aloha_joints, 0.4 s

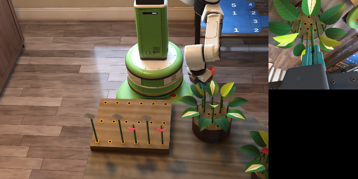R joints -65 77 84 70 -65 -103 40, 797 305 1072, -20 20 -96, -68 -73 -1, 7. Torso joints 582. Base. Camera 2089 247 2351, -70 -13 -71, -11 99 -8
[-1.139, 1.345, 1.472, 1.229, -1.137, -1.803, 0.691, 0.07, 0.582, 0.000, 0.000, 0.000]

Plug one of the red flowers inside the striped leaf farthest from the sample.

[-1.180, 1.304, 1.449, 1.132, -1.130, -1.818, 0.517, 0.00, 0.582, 0.000, 0.000, 0.000]
